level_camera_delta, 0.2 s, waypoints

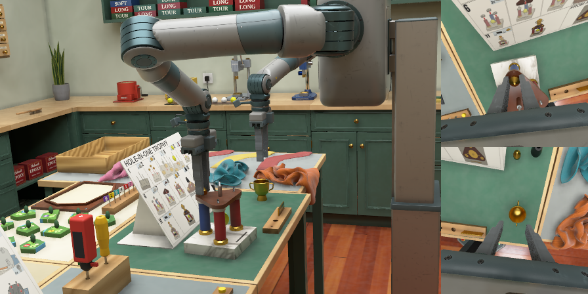R 122 474 1917, 0 100 0, 33 0 94, 52. L -81 470 1544, 0 100 0, 47 0 88, 24. Base. Camera 642, -1 22 98, 100 6 0

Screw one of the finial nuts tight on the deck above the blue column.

R500500500 L500501500500572500476 B500500500
